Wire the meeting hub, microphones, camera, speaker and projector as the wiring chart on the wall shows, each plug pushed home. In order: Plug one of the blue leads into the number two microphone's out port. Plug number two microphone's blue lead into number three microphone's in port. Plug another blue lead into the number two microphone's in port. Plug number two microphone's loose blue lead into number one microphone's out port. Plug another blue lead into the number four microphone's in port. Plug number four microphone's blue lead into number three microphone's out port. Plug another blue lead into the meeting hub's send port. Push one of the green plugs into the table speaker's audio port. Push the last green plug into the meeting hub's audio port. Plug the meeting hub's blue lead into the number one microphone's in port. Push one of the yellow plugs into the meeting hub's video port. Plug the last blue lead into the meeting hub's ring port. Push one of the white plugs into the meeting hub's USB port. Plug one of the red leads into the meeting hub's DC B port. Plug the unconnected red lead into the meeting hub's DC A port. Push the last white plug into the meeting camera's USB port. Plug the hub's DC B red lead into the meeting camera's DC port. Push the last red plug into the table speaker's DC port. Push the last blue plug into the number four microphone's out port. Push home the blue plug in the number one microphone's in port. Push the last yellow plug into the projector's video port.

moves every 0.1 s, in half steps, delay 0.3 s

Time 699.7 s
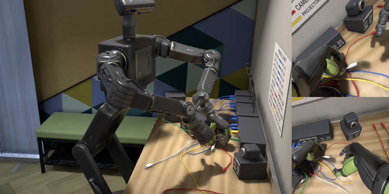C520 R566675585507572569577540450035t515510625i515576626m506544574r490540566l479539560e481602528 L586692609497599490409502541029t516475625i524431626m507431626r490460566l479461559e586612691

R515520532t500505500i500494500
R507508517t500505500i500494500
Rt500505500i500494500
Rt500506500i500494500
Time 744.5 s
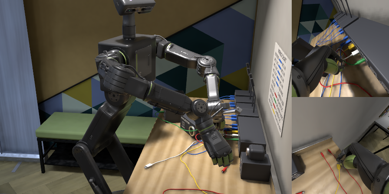C520 R573663514530594519534508406000t510546623i521548623m507544568r490541561l478540555e477588527 L592688620516598508480511403001t515465625i516441625m506457574r490460566l479461560e575613660

L499522504e493522499
L498526506499500502500e493528502
L498526509e495522503
L499522510494500500500
L499520510494500500500
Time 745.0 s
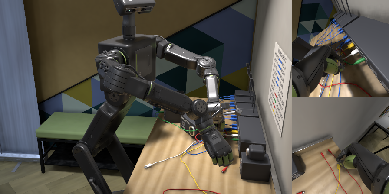C520 R573663514530594519534508406000t510546623i521548623m507544568r490541561l478540555e477588528 L592690621516598507480511403001t515465625i516441625m506457574r490460566l479461560e574615660

L502514510493500502500
L501514511493500502500
Li499498501
hold
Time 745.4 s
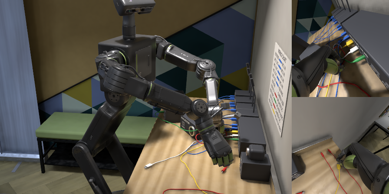C520 R573663514530594519534508406000t510546623i521548623m507544568r490541561l478540555e477588528 L592695622515599505480508402001t515465625i516442625m506457574r490460566l479461560e575618662

Li499497501
Li499497501
Lt500494500i500504501
L499502504497500500500
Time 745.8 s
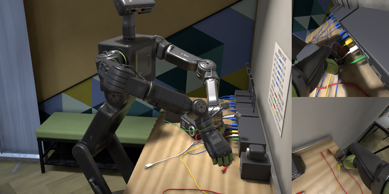C520 R573663514530594519534508406000t510546623i521548623m507544568r490541561l478540555e477588527 L592697623514599502480505402001t515465625i516443625m506457574r490460566l479461560e576619664

L500502506t500494500i501508499
L500500506497500500500t500493500i501509498
Lt500494499
Lt500493499
Lt501493498i501505499
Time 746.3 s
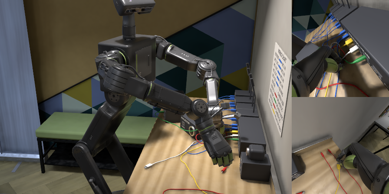C520 R573663514530594519534508406000t510546623i521548623m507544568r490541561l478540555e477588528 L592697623514599501480504402000t515460625i516447626m506457574r490460566l479461560e576619665

Lt501489496i502509497m500500498r500500498l500500498
Lt501484494i502514495m500500497r500500497l501500497
Lm500500497
Lt502486495m500500497r500500497l501499497
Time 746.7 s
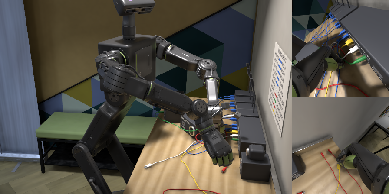C520 R573663514530594519534508406000t510546623i521548623m507544568r490541561l478540555e477588528 L592697623514599500480503402000t515460626i517449626m506457574r490460566l479461560e576619665

Lm500500497r500500497
Lm500500497l500500498
L499498502500502500500m500500497r500500497l500500498
L498498493500506500500m500500497l500500498
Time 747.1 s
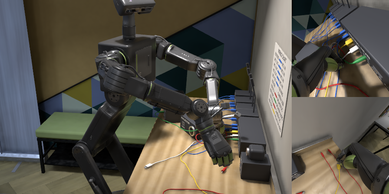C520 R573663514530594519534508406000t510546623i521548623m507544568r490541561l478540555e477588528 L592697623514599500480503402000t514458625i517449625m506456570r490460562l479460556e576619665

L497498485500508500500m500500497r500499497l500499498
L497498479500510500500m500500497l500499498
L497498479499512502500r500499498
L496498478497514500500m500499498r500499498l500499499
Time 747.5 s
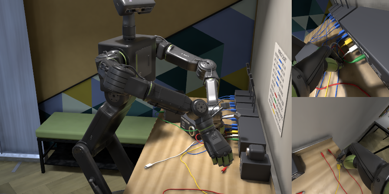C520 R573663514530594519534508406000t510546623i521548623m507544568r490541561l478540555e477588528 L592697622514599500477503403000t514459625i517449625m506456566r490460559l479460553e576619664

L497496479498512499500l500499499e488508484
L499496480500510500500r499499499e486512485
L497498485500510500500m500499499r499498499e488512487
L497500492
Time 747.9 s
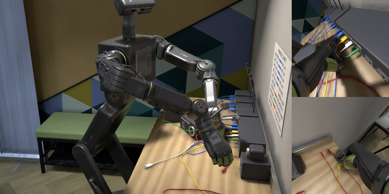C520 R573663514530594519534508406000t510546623i521548623m507544568r490541561l478540555e477588528 L592697616514599498468503405000t514459625i517449625m506456564r490459557l478459551e574618661

L498498499
hold
hold
hold
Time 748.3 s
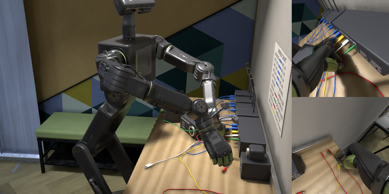C520 R573663514530594519534508406000t510546623i521548623m507544568r490541561l478540555e477588528 L591697613514599498463503407000t514458625i517449625m506455563r490457556l478458551e572620659

L500490497498506499500
L501482490498512496500e502496501
L501480487497514495500e502502501
L497482485495514496500e500502500
L497486482494516498500e500502500
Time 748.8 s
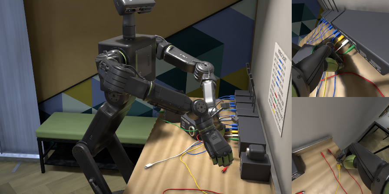C520 R573663514530594519534508406000t510546623i521548623m507544568r490541561l478540555e477588528 L591697613514599497462503408000t513458625i517449625m506455562r490457556l478458551e572620659

L498490477493516499500e497504500
L498494477491516498500e497508500
L498496477491516498500e497506500
L497498476490516499500t502495498i501504499m500501503r500501502l501501502e499508502
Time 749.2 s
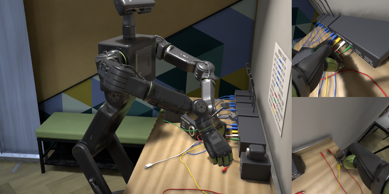C520 R573663514530594519534508406000t510546623i521548623m507544568r490541561l478540555e477588528 L591693608516598493452501412000t513458625i517449625m506455562r490457556l478458551e573620660

L497496476490516499500t502497499i501501500m500502506r500502505l501502504e499508502
L497496479492514501500m500501507r500502506l501502505
L499496483494512500500t501495498i500502499r500501505
L499498492496508499500i500503499
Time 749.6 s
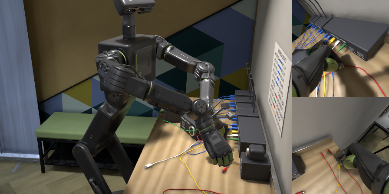C520 R573663514530594519534508406000t510546623i521548623m507544568r490541561l478540555e477588528 L591692602516598485442497419000t513459625i517449625m506455563r490457556l478458551e573621661

Lm500500501
Lt501497499i500499500m500500502r500500501l500500501
Lr500501502l500500502
Lm500500502
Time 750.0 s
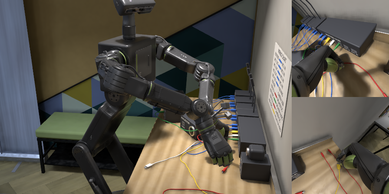C520 R573663514530594519534508406000t510546623i521548623m507544568r490541561l478540555e477588528 L591692598514597479435493424000t514460625i517450625m506456570r490459562l479460556e573621661

Lt501498499i500498500m500500502
Lr500500501l501500501
Lt501497499r500500501
Lt501496499i500499500
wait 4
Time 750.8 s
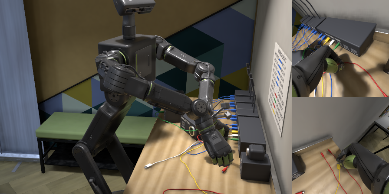C520 R573663514530594519534508406000t510546623i521548623m507544568r490541561l478540555e477588528 L591692598514597479435493425000t514462625i518451625m506456573r490460565l479461559e573621661

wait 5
Li500498501
hold
hold
L496494507504488501500t501494498i501502499m500500499r500500499e489510491
L493490515507474501500t501498499i500499500e482516481
L490488521511460502500t501506500i499491501m500500501r500500501e475510471
L489488525514454502500t500512500i498484501l500500501
L488488526516452503500
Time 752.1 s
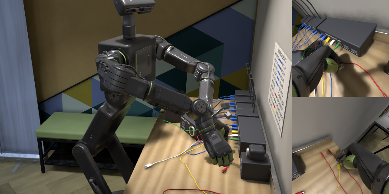C520 R573663514530594519534508406000t510546623i521548623m507544568r490541561l478540555e477588528 L591692599514597480437494422000t514460624i518449626m506456573r490460565l479461559e572622661

L491486526515452505500t500507500i498490499
L493488523512460505500i499496499
L494490516507472504500
L496494510504486501500i499500500
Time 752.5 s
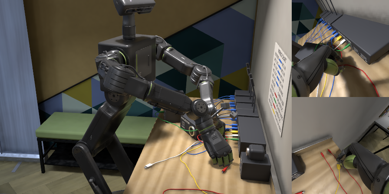C520 R573663514530594519534508406000t510546623i521548623m507544568r490541561l478540555e477588528 L589690604517598495465501406008t514470624i517438627m506456574r490460566l479461560e567623654

Lt500499500
hold
L497498503500500500500
hold
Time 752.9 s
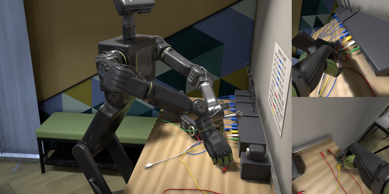C520 R573663514530594519534508406000t510546623i521548623m507544568r490541561l478540555e477588528 L588688607515599505487507401012t514472624i515434626m506456574r490460566l479461560e564623651

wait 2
L508504515494500500500
L513510527492500501500
L517516533490502502500
L515518532490502502500
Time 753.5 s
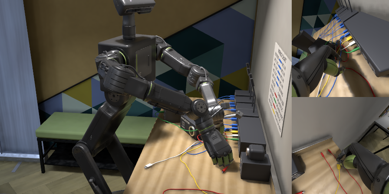C520 R573663514530594519534508406000t510546623i521548623m507544568r490541561l478540555e477588528 L588688607515599505487507401011t514471624i515434626m506456574r490460566l479461560e564623650

L510522522
L504524511
L500522503
L499518502
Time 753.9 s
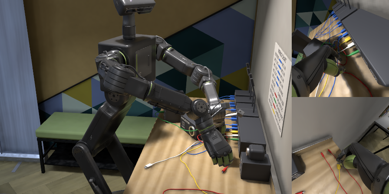C520 R573663514530594519534508406000t510546623i521548623m507544568r490541561l478540555e477588528 L591692612514599499486501401011t514471624i515434626m506456574r490460566l479461560e570625659

hold
L499502504
hold
hold
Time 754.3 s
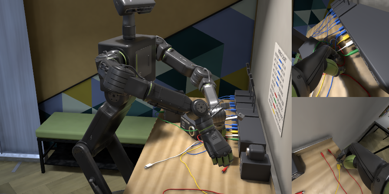C520 R573663514530594519534508406000t510546623i521548623m507544568r490541561l478540555e477588527 L592697613513599498486500401011t514471624i515434626m506456574r490460566l479461560e569627659

L498496493497506500500t501495500i501506500
L499496483494510500500
L500498479492512501500i501506500
L500498479493514502500t500496500i501506500
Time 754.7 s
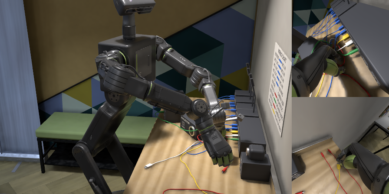C520 R573663514530594519534508406000t510546623i521548623m507544568r490541561l478540555e477588528 L592698614513599498486500401011t514471624i515434626m506456574r490460566l479461560e569628659

L500498479494514500500t500496500i501506500
L500498479494514500500t500496500i501507499
L500498479493514502500t500496500i501507499
L501498477493514502500t500496500i501506499
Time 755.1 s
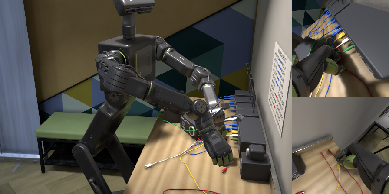C520 R573663514530594519534508406000t510546623i521548623m507544568r490541561l478540555e477588528 L592697609512599493477496403003t515466624i516440626m506456574r490460566l479461560e568627658

L501498477493514502500t500495500i501506498
L500498479493514502500t500494500i501507498
L499498480493514502500t500493499i500503499
L499498483493512502500
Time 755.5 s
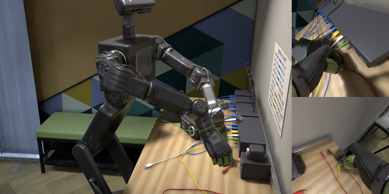C520 R573663514530594519534508406000t510546623i521548623m507544568r490541561l478540555e477588528 L592698603510599487467491406000t515463625i517446626m506456574r490460566l479461560e568626656

L501498490t501488496i501512496m500500499r500500499l500500499
Lt502480492i503519492m500500497r500500497l500500497
Lt503475489i505524489l501500497
Lt502475490i504523489m500500497r500500497
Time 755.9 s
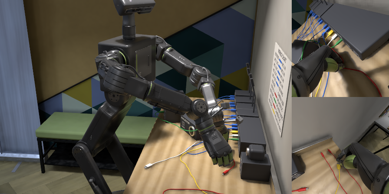C520 R573663514530594519534508406000t510546623i521548623m507544568r490541561l478540555e477588528 L592698598507598482458486410000t515461626i517446626m506456574r490460566l479461560e567625656

Lm500500497r500500497l501499498
Lt503475490m500500497l501500498
Li504524489m500500497r500500497l500500498
Lm500500497r500500497l500500498
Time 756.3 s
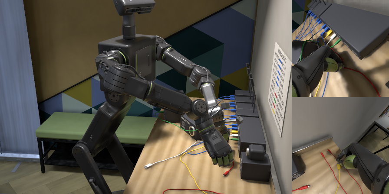C520 R573663514530594519534508406000t510546623i521548623m507544568r490541561l478540555e477588528 L592698598507598481458486410000t515458625i517450625m506456571r490460563l479461557e567625655

L499498502m500500497l500500498
L500498494498504499500m500500497r500499497l500499498
L502498489496508499500m500500497l500499498
L503496484496508499500m500499498
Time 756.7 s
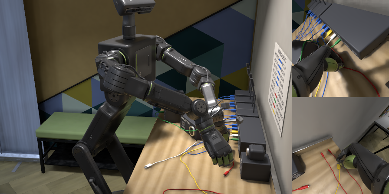C520 R573663514530594519534508406000t510546623i521548623m507544568r490541561l478540555e477588528 L592698598507598481458486410000t515458625i517449625m506456567r490460560l479460554e567625655

L503496484497508497500m500499498r500499499l500499499
L503498484497508497500l500499499
L505498485496508499500r500498499
L504498483496508499500
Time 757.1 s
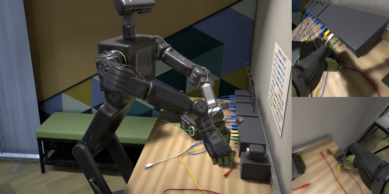C520 R573663514530594519534508406000t510546623i521548623m507544568r490541561l478540555e477588528 L593698595506598479454484412000t515458625i517449625m506456564r490459557l478459552e566625654

L504498483496508499500
L503498484496508499500
L503496487496508499500
L501496493
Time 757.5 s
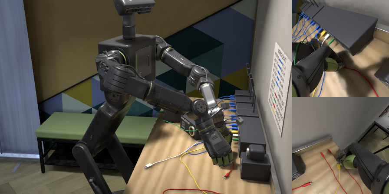C520 R573663514530594519534508406000t510546623i521548623m507544568r490541561l478540555e477588528 L594698591506597477449483416000t515458625i517449626m506455562r490458556l478458551e565624652

hold
hold
hold
hold
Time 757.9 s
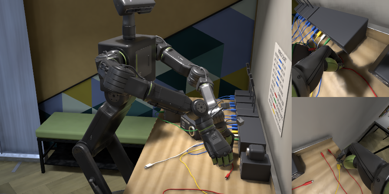C520 R573663514530594519534508406000t510546623i521548623m507544568r490541561l478540555e477588528 L594697587505596474445481419000t515458625i517449625m506455562r490457556l478458551e564624651

L497498503
hold
hold
hold
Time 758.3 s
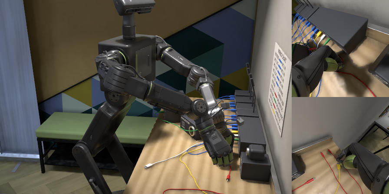C520 R573663514530594519534508406000t510546623i521548623m507544568r490541561l478540555e477588528 L594697588505596474445481419000t515458625i517449625m506455562r490457556l478458551e564624651

hold
hold
hold
hold
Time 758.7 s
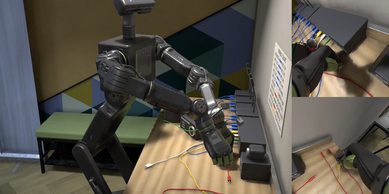C520 R573663514530594519534508406000t510546623i521548623m507544568r490541561l478540555e477588528 L594698588505596474445481419000t515458625i517449626m506455562r490457556l478458551e564624651

hold
L497498495498504499500
L495498488494510498500
L492498485494512498500
L492498485494512498500
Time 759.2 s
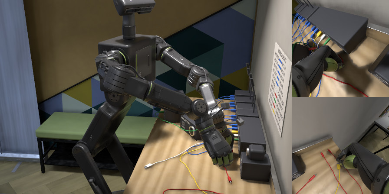C520 R573663514530594519534508406000t510546623i521548623m507544568r490541561l478540555e477588528 L594698588505596474445481419000t515458625i517449626m506455562r490457556l478458551e564624651

L490498481494512498500
L492498482494512498500
L492498482494512498500
L493498483494514498500
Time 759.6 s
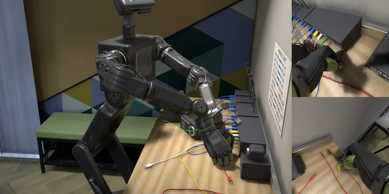C520 R573663514530594519534508406000t510546623i521548623m507544568r490541561l478540555e477588528 L593698584505595470438479424000t515458625i517449626m506455562r490457556l478458551e564624651

L492496485494512498500
L495496488496510499500
L497498492t502478492i504521491
L498498499498502499500
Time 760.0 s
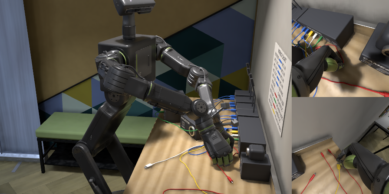C520 R573663514530594519534508406000t510546623i521548623m507544568r490541561l478540555e477588528 L591698579503594466431478431000t515458625i517449626m506455562r490457556l478458551e563624650

Lt502477491i504522490
Lt503477491
hold
Li505524489
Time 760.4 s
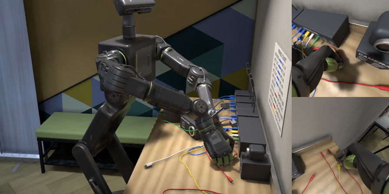C520 R573663514530594519534508406000t510546623i521548623m507544568r490541561l478540555e477588528 L591698577502593464428477435000t514458625i517448626m506455562r490457556l478458551e563624650

Li504524489
Lt503477490
L497498503
L487498497500502500500
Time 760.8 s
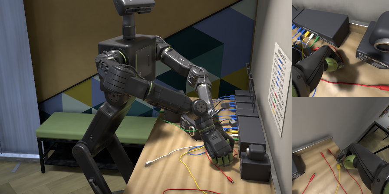C520 R573663514530594519534508406000t510546623i521548623m507544568r490541561l478540555e477588528 L591698577502593464428477435000t515457625i517448626m506455562r490457556l478458551e563624650

L474498491500506500500
L466498487501506498500t502479492i503521491
L463498484501506498500t501486495i502515494e475514483
L465498483501506498500t501488496i502513495e472518484
